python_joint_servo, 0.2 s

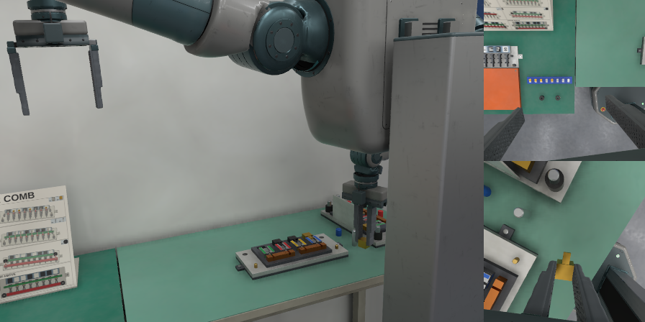R joints 43 50 -99 133 -144 81 -12, 287 -216 78, 0 0 -100, -98 -22 0, 25. L joints 9 108 1 117 110 -91 26, 400 528 535, 0 0 -100, 0 -100 0, 128. Torso joints 928. Base. Camera -500 593 608, 86 -45 -25, -48 -88 -5
right.servo_j([0.742, 0.865, -1.730, 2.319, -2.515, 1.412, -0.211])
right.gripper.move(0.025)
left.servo_j([0.157, 1.881, 0.017, 2.042, 1.926, -1.587, 0.453])
left.gripper.move(0.128)
torso.move(0.928)
base.move(0.000, 0.000, 0.000)

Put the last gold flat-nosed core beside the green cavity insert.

right.servo_j([0.739, 0.743, -1.595, 2.263, -2.416, 1.522, 0.132])
right.gripper.move(0.000)
left.servo_j([0.158, 1.880, 0.017, 2.042, 1.926, -1.588, 0.453])
